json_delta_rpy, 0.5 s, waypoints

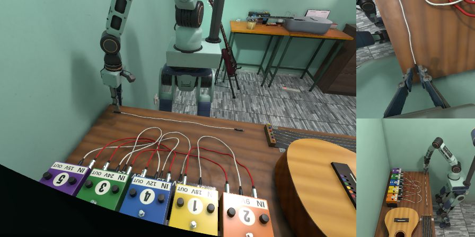R 323 -304 60, 0 -15 -99, 100 -7 1, 20. Base. Camera 908 25 545, -72 -6 -69, -9 100 1

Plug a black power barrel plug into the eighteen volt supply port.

{"arm": {"position": {"x": 1.3, "y": -13.6, "z": -39.5}, "rotation": {"roll": 0.1, "pitch": 0.2, "yaw": -1.7}, "grip": 0.13}, "base": {"forward": 0.2, "left": 0.0, "turn_left": 0.0}}
